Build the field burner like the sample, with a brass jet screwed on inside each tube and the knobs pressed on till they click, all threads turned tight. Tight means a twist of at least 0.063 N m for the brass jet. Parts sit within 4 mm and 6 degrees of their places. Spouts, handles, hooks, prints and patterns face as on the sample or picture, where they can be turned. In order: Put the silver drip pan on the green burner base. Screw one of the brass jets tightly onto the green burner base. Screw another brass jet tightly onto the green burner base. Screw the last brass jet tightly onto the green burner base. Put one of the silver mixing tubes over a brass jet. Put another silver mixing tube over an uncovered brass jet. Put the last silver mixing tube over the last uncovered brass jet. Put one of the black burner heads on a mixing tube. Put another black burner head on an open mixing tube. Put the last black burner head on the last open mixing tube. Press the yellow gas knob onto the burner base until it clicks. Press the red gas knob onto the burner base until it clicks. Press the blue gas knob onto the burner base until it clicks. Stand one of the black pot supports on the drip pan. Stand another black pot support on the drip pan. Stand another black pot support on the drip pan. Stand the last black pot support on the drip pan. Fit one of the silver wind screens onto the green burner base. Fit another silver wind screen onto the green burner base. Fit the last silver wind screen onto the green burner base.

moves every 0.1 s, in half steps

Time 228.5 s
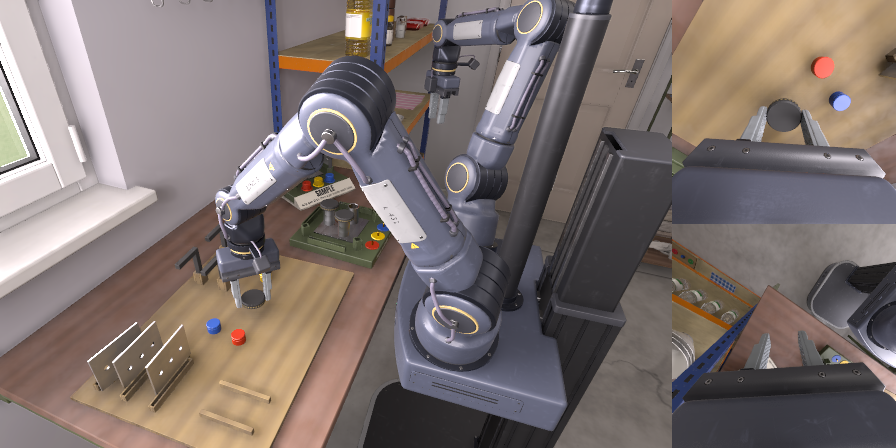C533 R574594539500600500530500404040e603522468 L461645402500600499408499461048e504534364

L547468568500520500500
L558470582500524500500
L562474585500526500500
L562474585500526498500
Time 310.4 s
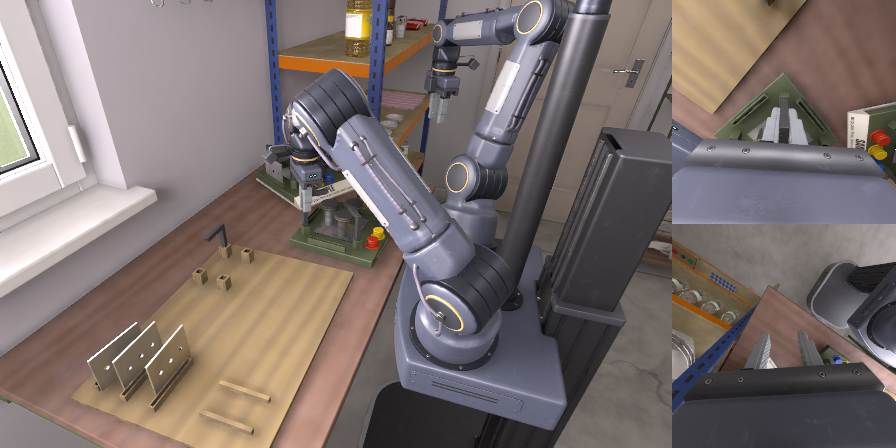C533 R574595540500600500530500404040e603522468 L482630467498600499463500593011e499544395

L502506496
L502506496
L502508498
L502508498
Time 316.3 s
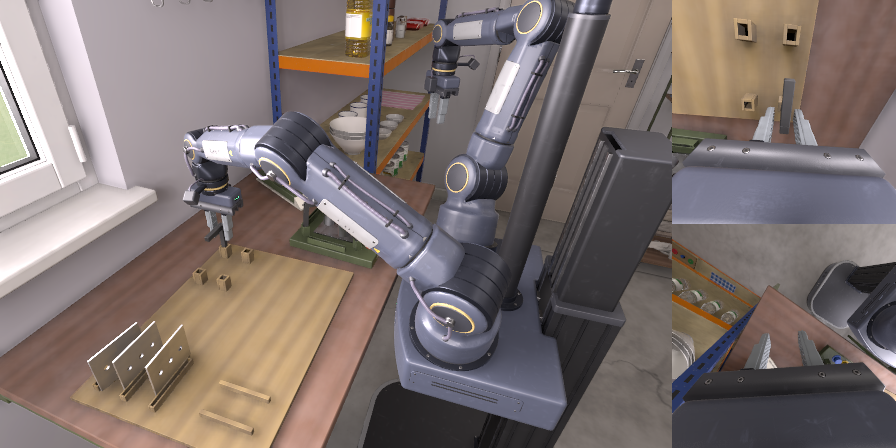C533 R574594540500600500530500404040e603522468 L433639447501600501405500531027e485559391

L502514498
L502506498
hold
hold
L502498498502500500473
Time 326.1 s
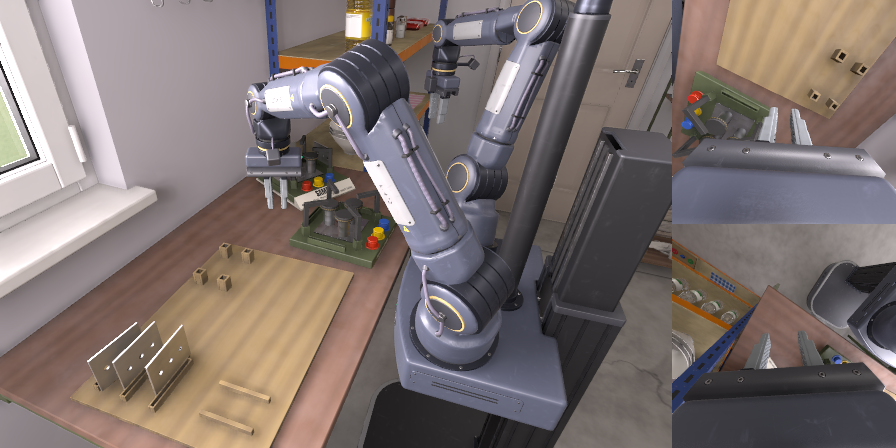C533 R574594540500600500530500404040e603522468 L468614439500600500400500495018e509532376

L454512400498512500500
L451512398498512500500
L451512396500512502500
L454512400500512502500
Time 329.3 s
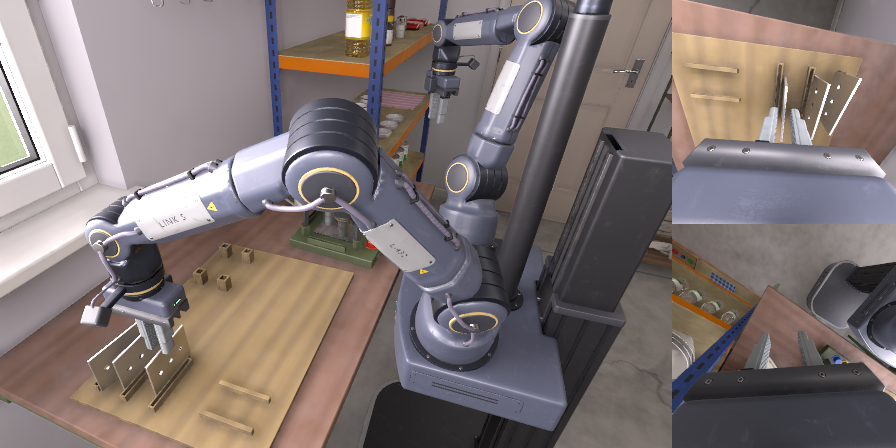C533 R574594539500600500530500404040e603522468 L430634360500600500404500529018e500541345

L504542500
L504540500
L502536498
L502526498
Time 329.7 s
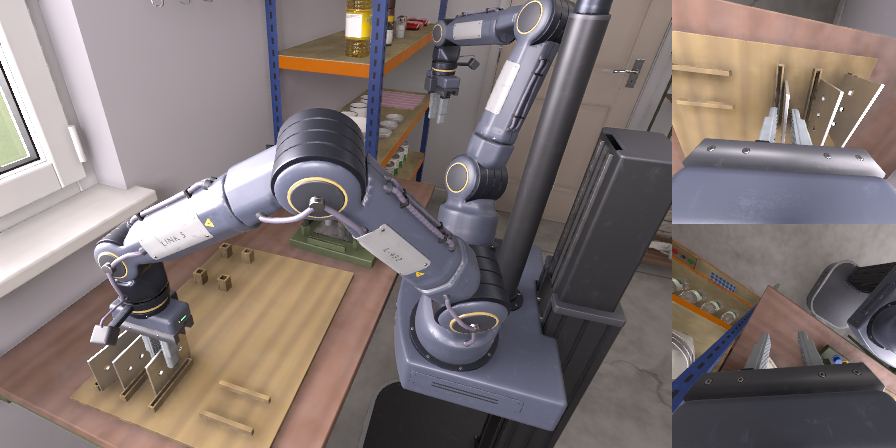C533 R574594539500600500530500404040e603522468 L431643360500600500404500529018e497544345

L502514500
L502504500
hold
hold
L500500500500500500482
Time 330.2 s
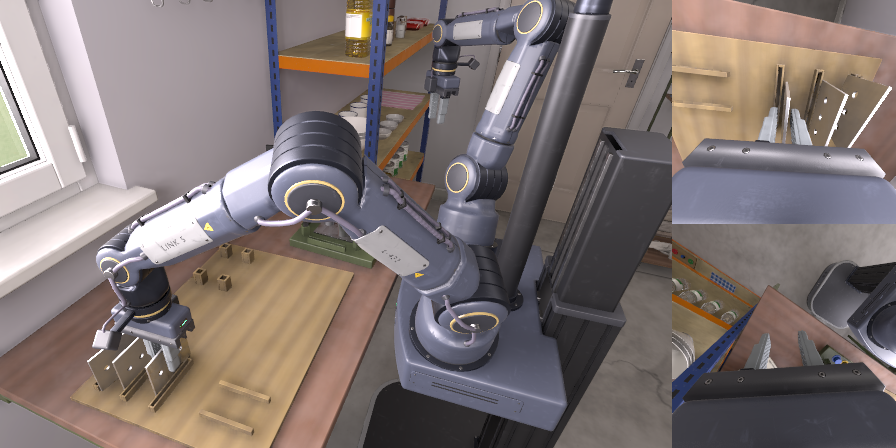C533 R574594539500600500530500404040e603522468 L431644360500600500404500529018e496544345

hold
L502498500
hold
hold
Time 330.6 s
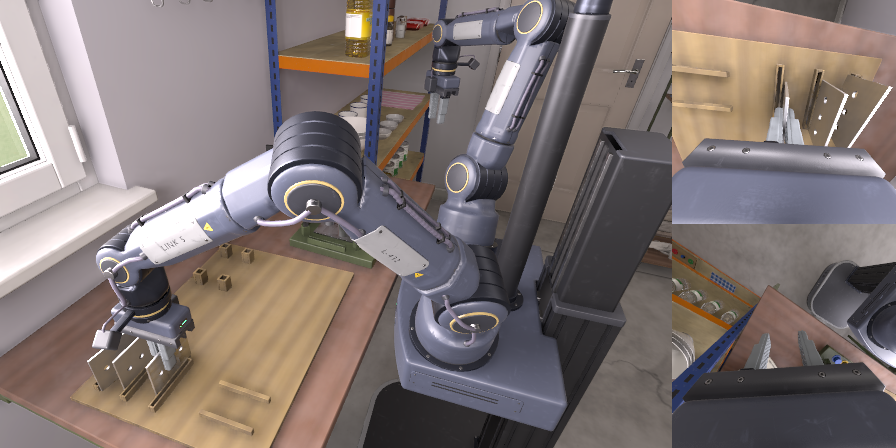C533 R574594539500600500530500404040e603522468 L431644360500600500404500529003e496544345

hold
L502490500
L502474500
L506456510
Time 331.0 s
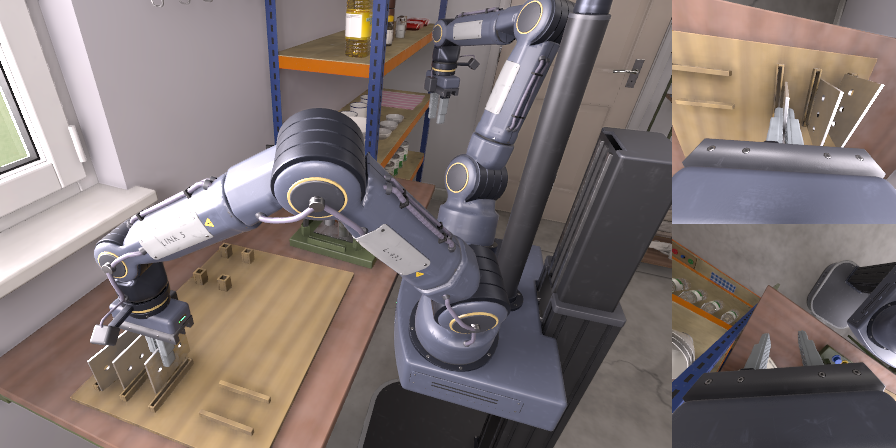C533 R574594539500600500530500404040e603522468 L431641360500600500404500529003e497544345

L513446525
L522448547500502500500
L535462573
L542474590
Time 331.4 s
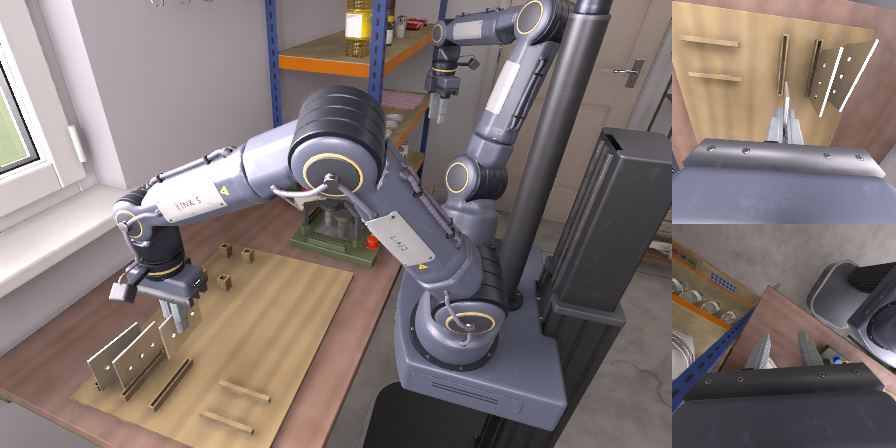C533 R574594539500600500530500404040e603522468 L436632372500600499405500530003e502539348

L544478594500502500500
L546478596
L546478596502502500500
L544478596502504500500
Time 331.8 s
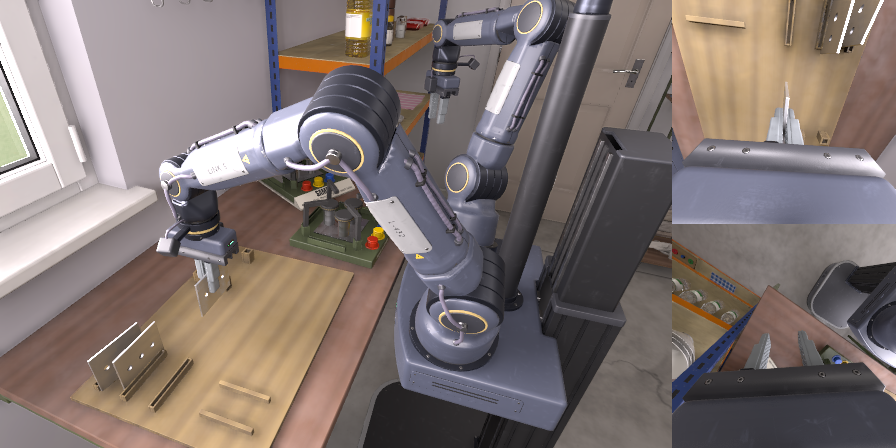C533 R574594540500600500530500404040e603522468 L445628393500600500405500531003e505535354

L546478596
L546478598
L546480596500502498500
L544480596
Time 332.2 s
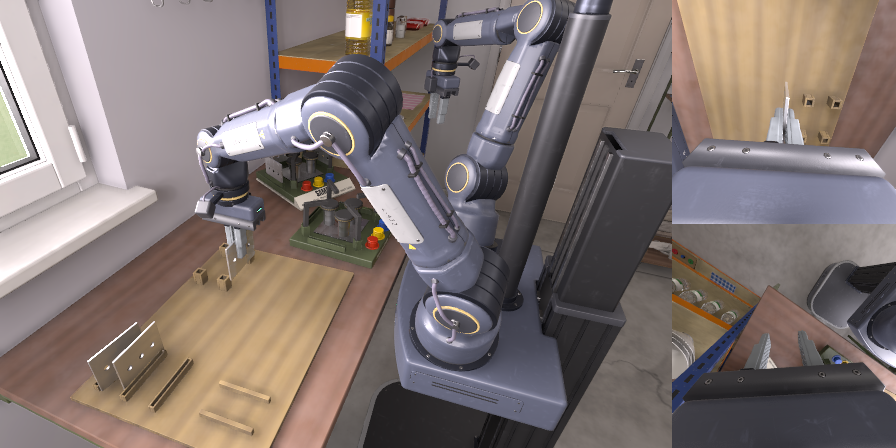C533 R574594540500600500530500404040e603522468 L454623413500600499406501533003e505534362

L546478596502502500500
L546478596502502500500
L544478594500502500500
L544478594500502500500
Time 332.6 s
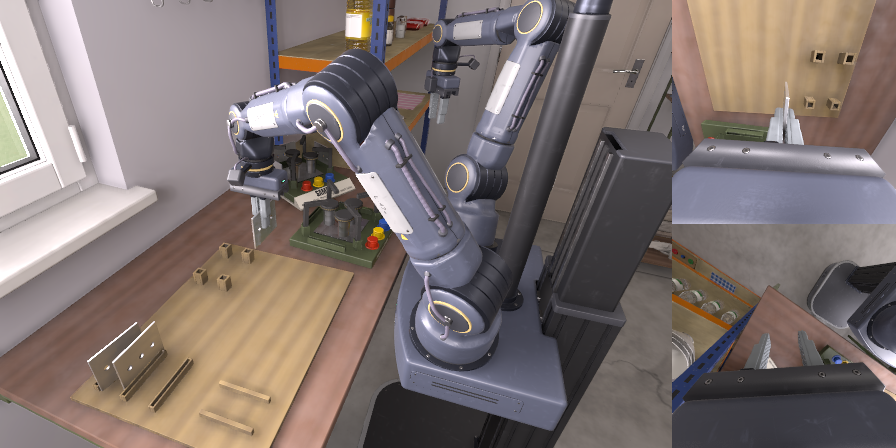C533 R574594540500600500530500404040e603522468 L463619434500600499406500534003e505534372

L544478594
L544478594502504500500
L546478596
L546480594
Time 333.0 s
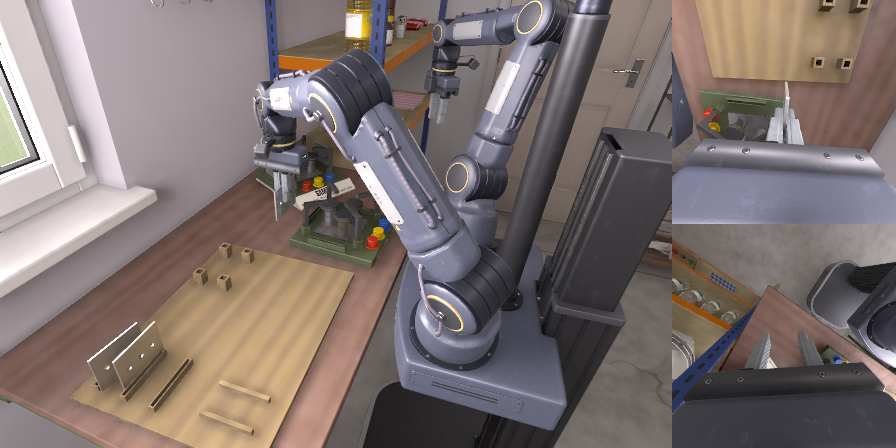C533 R574594540500600500530500404040e603522468 L472615455500600500407500536003e505536385

L544480592500502500500
L544486594
L544498592500502502500
L538522580502504502500
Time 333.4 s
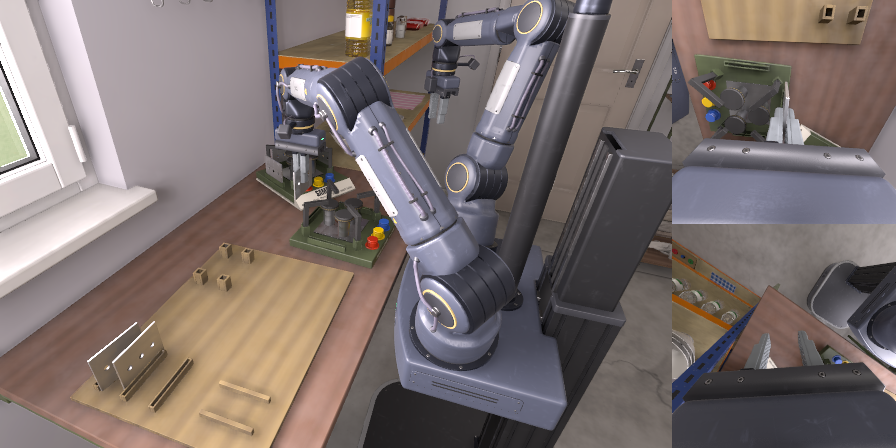C533 R574595540500600500530500404040e603522468 L481613475500600499407500537003e507541401

L531552563
L520574539502502500500
L509578516
L502568504
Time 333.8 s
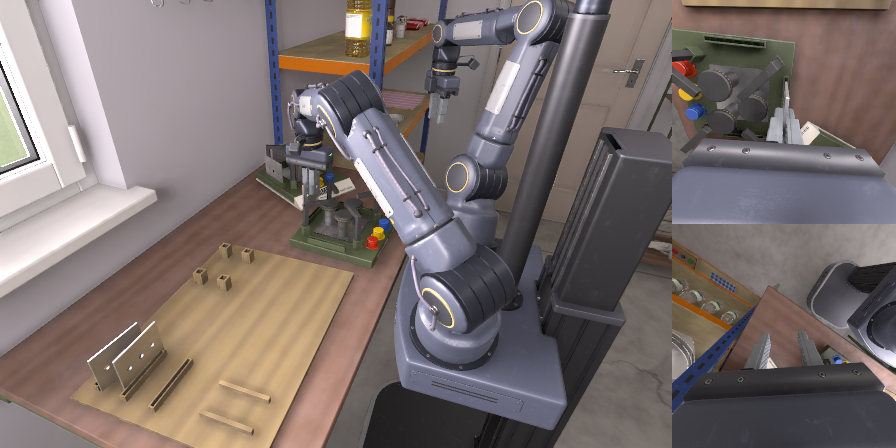C533 R574595540500600500530500404040e603522468 L484629483500600500408500539003e507548410

L502542498
L502520498
L502510498
L500504496
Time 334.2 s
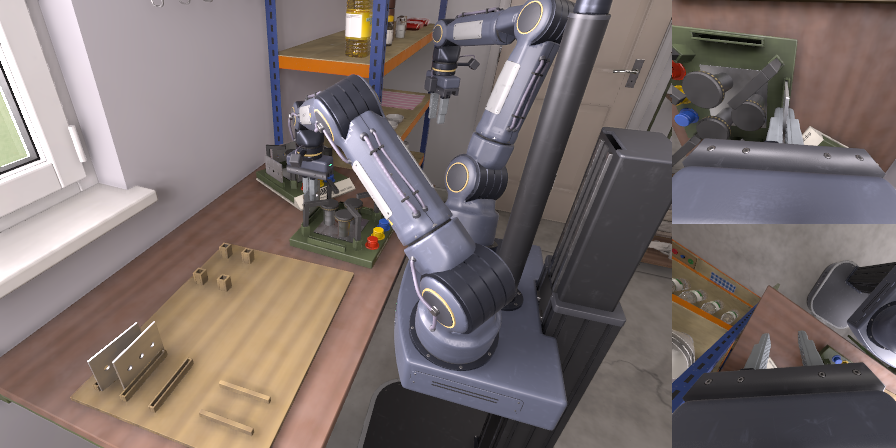C533 R574595540500600500530500404040e603522468 L484634483500600500408500539003e505550412

L500502496
hold
L502500498
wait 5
L500498498
L500498496
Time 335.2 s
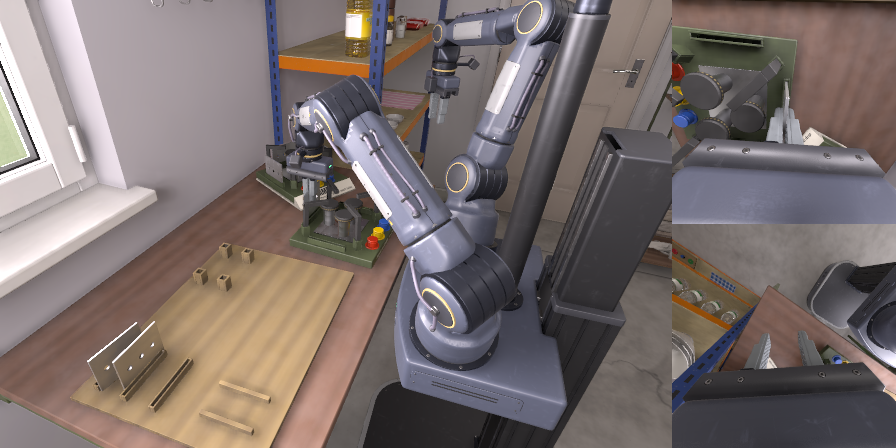C533 R574595540500600500530500404040e603522468 L484634483500600500408500539003e505550412

hold
hold
hold
L502498498500502500500
L500500498
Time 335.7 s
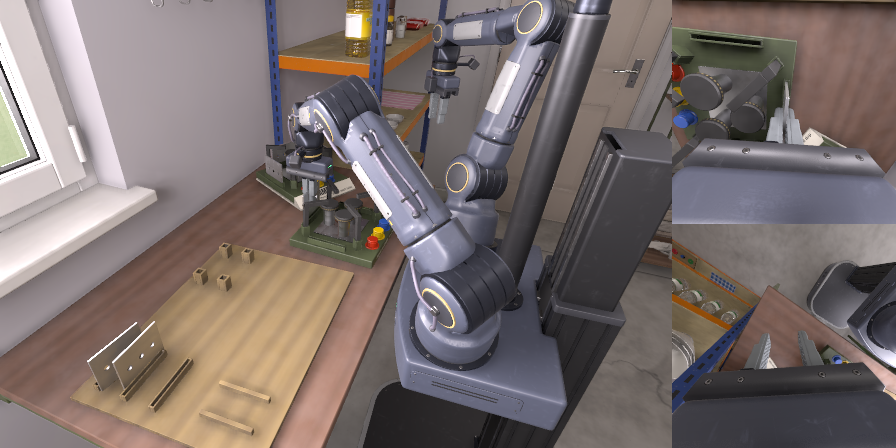C533 R574595540500600500530500404040e603522468 L484634483500600500408500539003e505550412

L500502500
L500504500
L502504500500500500500
L502504498
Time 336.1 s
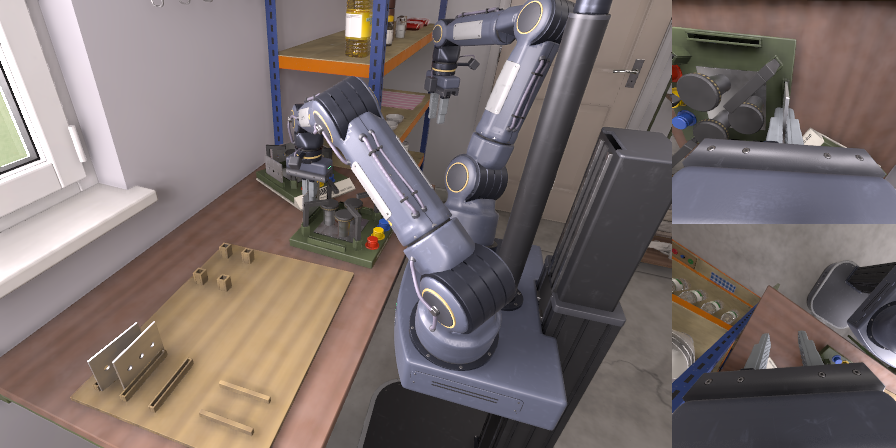C533 R574595540500600500530500404040e603522468 L484635483500600500408500540003e505551412

L502504498
L500504498
L500504498
L502504498
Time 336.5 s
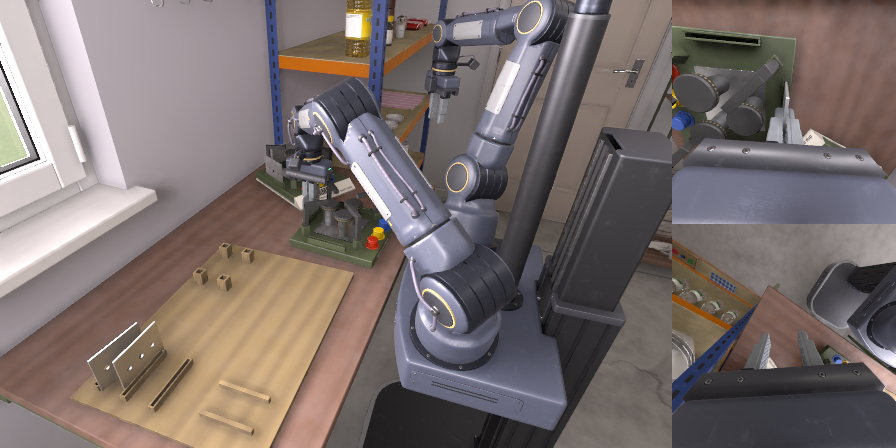C533 R574594540500600500530500404040e603522468 L484636483500600500408500540003e505551413

L502508498
L502498498
hold
hold
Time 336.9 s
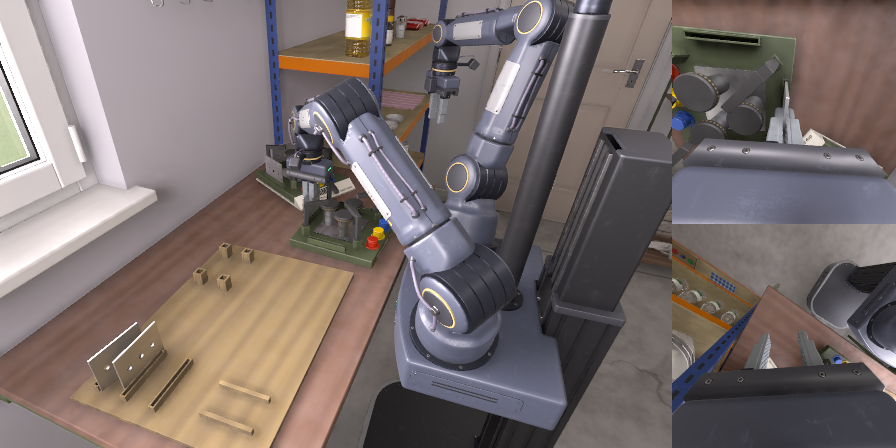C533 R574595540500600500530500404040e603522468 L484636484500600500408500540003e505551413

hold
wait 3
L502500496
hold
hold
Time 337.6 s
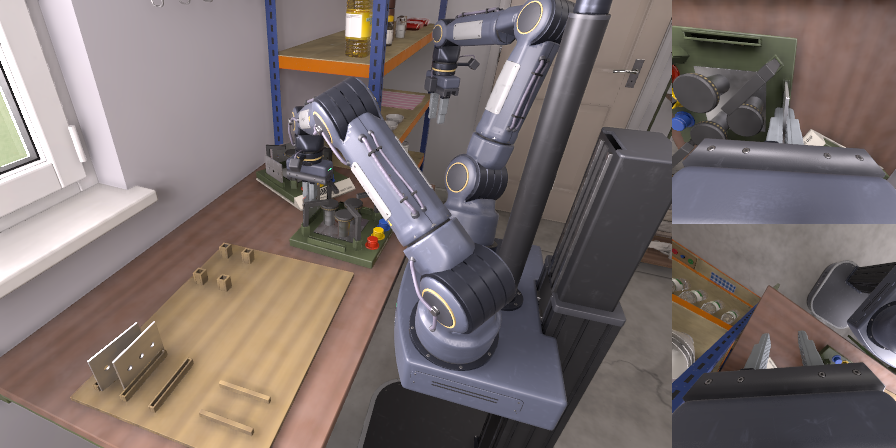C533 R574595540500600500530500404040e603522468 L484636483500600500408500540003e505551412

hold
L502498496
hold
L504498496
hold
L502500498
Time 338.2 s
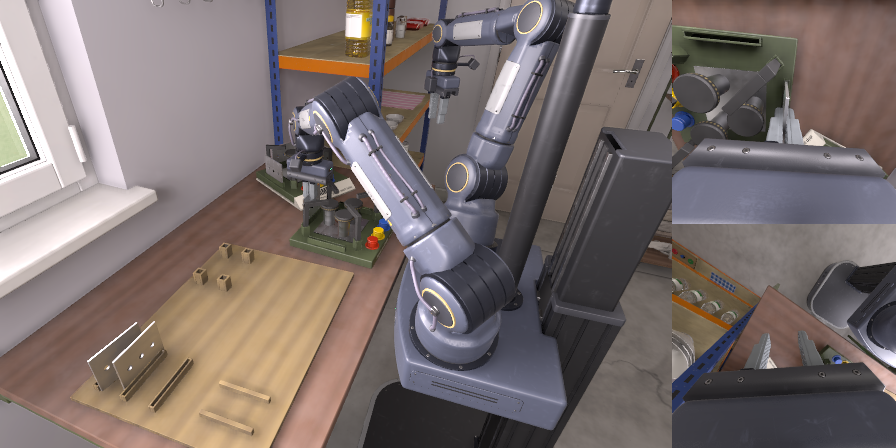C533 R574595540500600500530500404040e603522468 L484636483500600500408500539003e505551412

L502504498
L500506498
L500508498
L500510498
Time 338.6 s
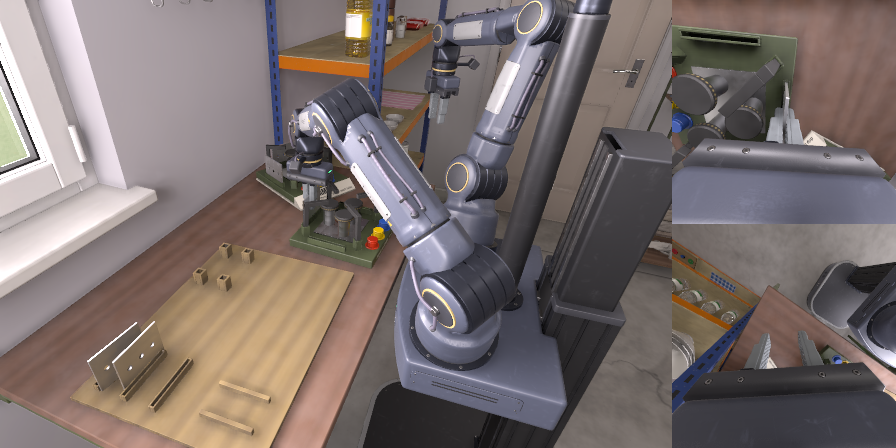C533 R574595540500600500530500404040e603522468 L484638483500600500408500540003e505551413

L502510498
L502508498
L502506498
L500504496
hold
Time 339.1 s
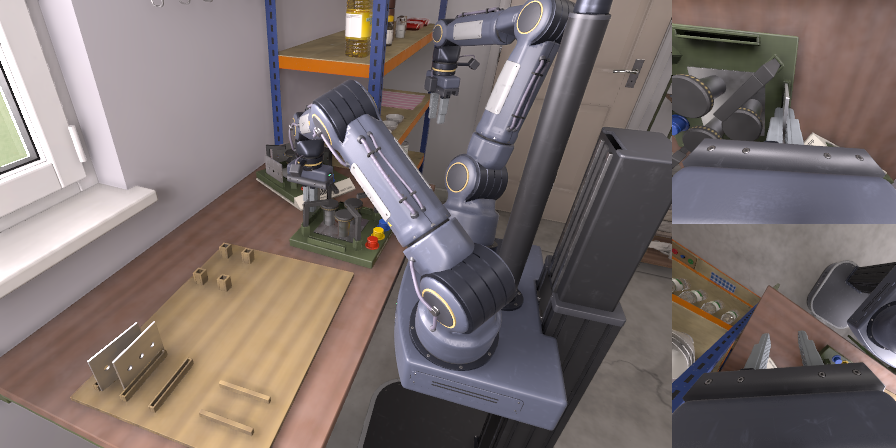C533 R574595540500600500530500404040e603522468 L484640483500600500408500540003e504552413

hold
L500498498
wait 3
L502498498500500500516
hold
hold
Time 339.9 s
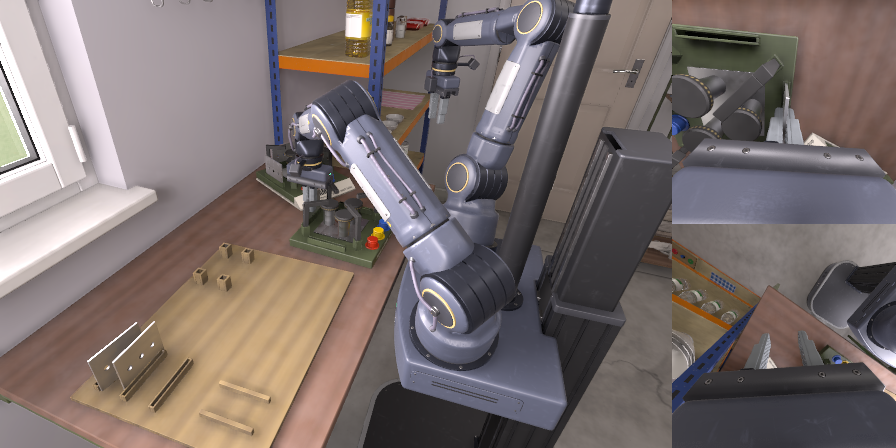C533 R574595540500600500530500404040e603522468 L484640483500600499408500539003e504552414

hold
hold
hold
hold
